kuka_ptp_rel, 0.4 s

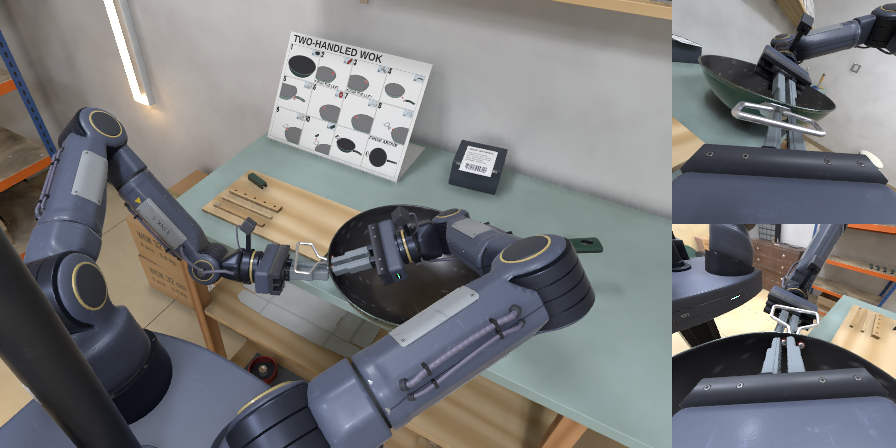R joints 25 63 33 81 10 77 48, 435 -44 83, -52 78 -35, 77 60 20, 8. L joints 36 69 28 124 103 47 -10, 417 -19 67, 43 -90 -1, -87 -41 26, 7. Torso joints 529. Base. Camera -97 -351 746, 64 38 -67, 51 -86 0

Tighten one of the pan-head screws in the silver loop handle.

R: PTP_REL {A1 -7.13, A2 -3.26, A3 -12.17, A4 0.22, A5 9.76, A6 1.92, A7 41.59}
R: GRIP(6.0)
L: GRIP(4.9)
